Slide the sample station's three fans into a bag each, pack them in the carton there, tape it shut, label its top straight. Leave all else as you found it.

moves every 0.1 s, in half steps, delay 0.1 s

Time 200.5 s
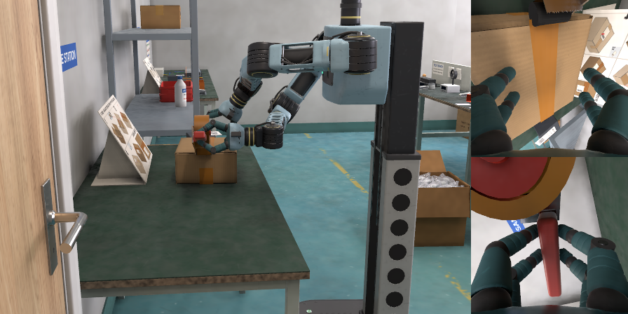C515 R477594677400500500500594465015t519484631i519515630m481518631r481487630e548584751 L485606742443581517418443500083t518550631i519450631m481450631r481550631e525535662

R500506503t501531482i498462474m498455467r498541467 L503514500
Ri498462474m498455467r498541467
Ri498462474m498455467r498541467
Rt501531483i498462474m498455467r498541467 Li500496500
Ri498462474m498455467r498541467
R499502504i498462474m498455467r498541467 Li500495500
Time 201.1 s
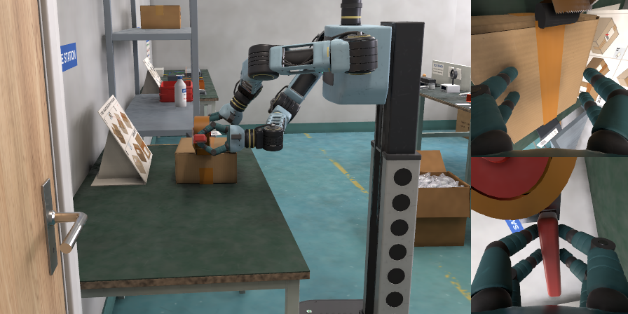C515 R477595677400500499500594466015t519484630i519515630m481518631r481487630e548584751 L486607742444581517418443500081t518550631i519453631m481450631r481550631e525535662

R501506496504500501500i498462474m498455467r498541467 Li500494500
R500510484513500500500i498462474m498455467r498541467
R500518474517500501500i498462474m498455467r498541467 Li500493500
R499524469520500501500t501531482i498461474m498455467r498541467
R502532468520500501500t500527484i498458471m498456467r498542467 Li500493499
R503534474520500501500t500526485i498456470m498455467r498541467 Li500492499
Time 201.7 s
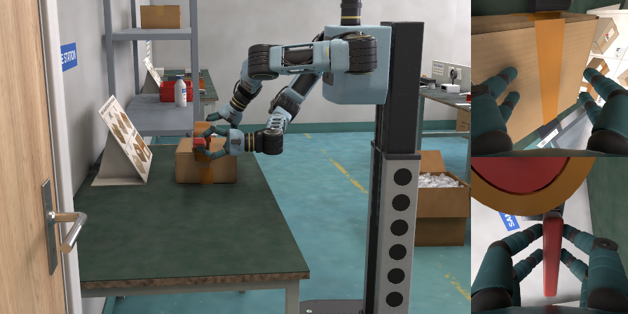C515 R477599673400500500500597475015t520488630i519519631m481518631r481487630e548583745 L485607742444581517418443501081t518550631i519452631m481450631r481550631e525535662

R502534484516500500500i498456470m498455466r498541466
R502526494i498456470m498455466r498541466 Li500492499
R501510508507500501500i498456470m498455467r498541467 Li500491499
R502494520i498456470m498455466r498541467
R502488520i498456470m498455466r498541467
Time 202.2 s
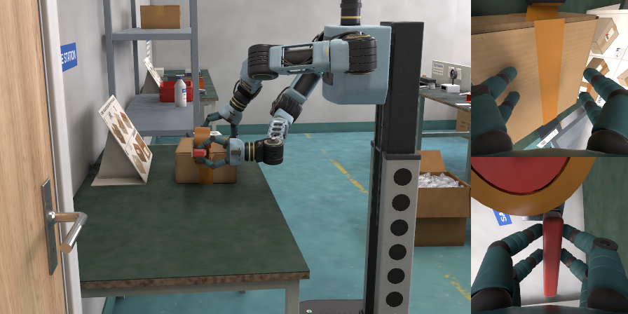C515 R477604671400500500500598482015t520488630i519519631m481518631r481487630e549584743 L485607742444581517418443501082t518550631i519452631m481450631r481550631e525535662

R500490513503500500500i498456470m498455466r498541467 Li500490499
R501494506i498456470m498455466r498541467
R502496501504500501500i498456470m498455466r498541467
Ri498456469m498455466r498541466e492500501 Li500489499
Ri498456469m498455466r498541466
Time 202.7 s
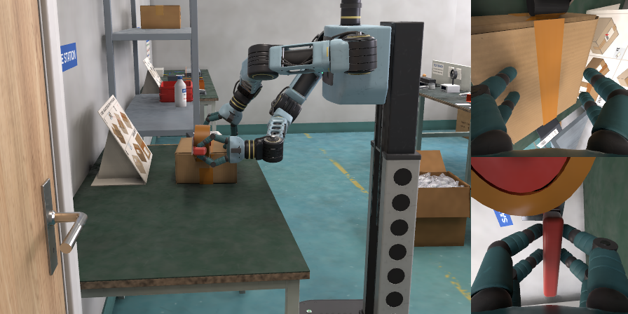C515 R477603673400500500500599483015t520488630i519519631m481518631r481487630e549584745 L485607742444581517418443501082t518550631i519452631m481450631r481550631e525535662

Ri498456469m498455466r498541467
R500498500503500500500i498456469m498455466r498541467 Li500488498
Ri498456469m498455466r498541467
Ri498456469m498455466r498541467
R502498501i498456469m498455466r498541467 Li500488498
R501494506i498456469m498455466r498541467
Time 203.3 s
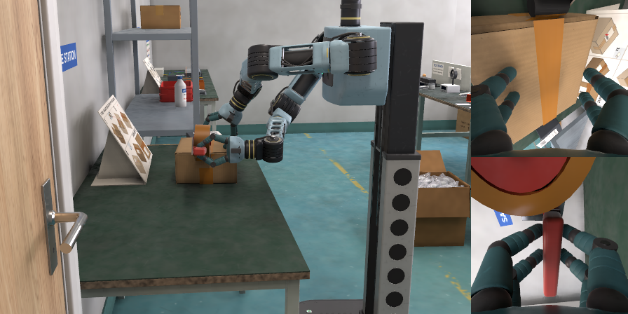C515 R477603673400500500500599484015t520488630i519519631m481518631r481487630e548584745 L485607742444581517418443501082t518550631i519451631m481450631r481550631e525535662

R501488511t499526485i498456469m498455466r498541467 Li500487498
R502484514i498456469m498455466r498541467
R500484516i498456469m498455466r498541467
R502488514i498456469m498456467r498542467 Li500487497
Ri498456469m498456467r498542467
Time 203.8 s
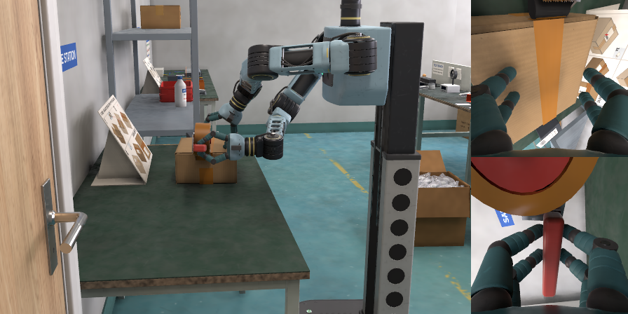C515 R477601674400500499500598483015t519488629i519519631m481517630r481486630e547584748 L485607742444581517418443500083t518550631i519451631m481450631r481550631e525536662

Rt500525486i498456469m498456467r498542467
R501498508507502501500i498455469m498456467r499542467 Li500486497
R499500507i498455469m499456467r499542467
Ri498455469m499456467r499542467
Ri498455469m499456467r499542467
Ri499455469m499456467r499542467
R501506506i499455468m499456466r499542466 Li500486498
R501512506i499455468m499456466r499542466
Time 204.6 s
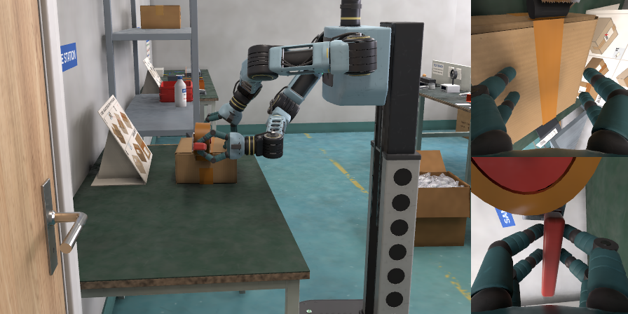C515 R477600675400500500500598483015t520488629i519519631m481517630r481486630e547584748 L485607742444581517418443500083t518550631i519451631m481450631r481550631e525536662

R501522506i499455468m499456466r499542466 Li500485498
R501530506i499455468m499456467r499542467
R501536506i499455468m499456467r499542467
R501540506i499455468m499456467r499542467 Li500485497
R501536506i499455468m499456466r499542466
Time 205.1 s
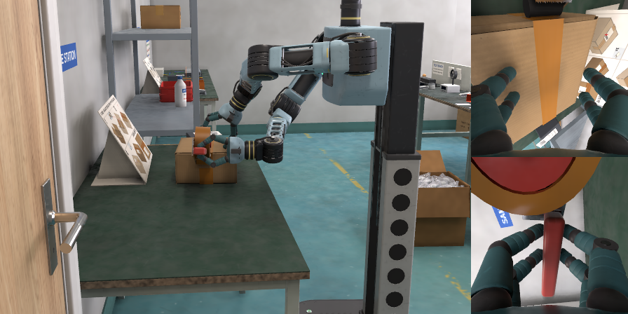C515 R477606674400500500500598483015t520488629i519519631m481517630r481486630e549585746 L485607742444581517418443500083t518550631i519451632m481450631r481550631e525535662

R502530504504500498500i499455468m499456466r499542466
R501514498496500499500i499455468m499456467r499542467
R501496493486500499500
R501480493474500500500 Li500484496
R502466494466500501500
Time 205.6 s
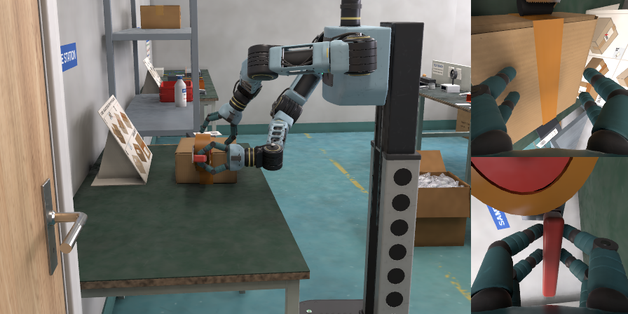C515 R477609674400500500500597478015t520488630i519519631m481517631r481486630e550585745 L485607742444581517418443501083t518550631i519451631m481450631r481550631e525535662

R503450502462500500500
R501436511457500499500
R502430514454500500500
R502432514456500501500i499455467m499456466r499542467
R501438508460500502500e493496515
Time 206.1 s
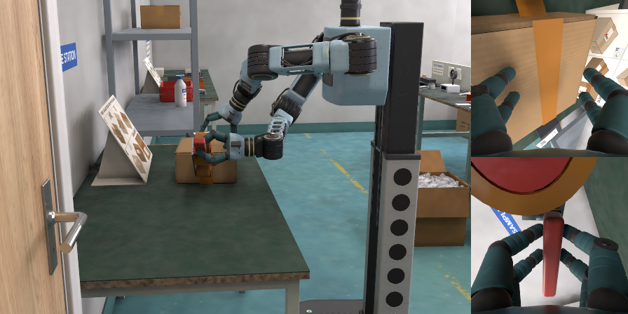C515 R477599675400501500501587450015t520488630i519519631m481517631r481486630e549585749 L485607742444581517418443501083t518550631i519450631m481450631r481550631e525535662

R502444501463500501500e492496507 Li500484497
R502448494466502501500e492496497
R501454488469502501500
R501458483469500501500
R502464478470500502500
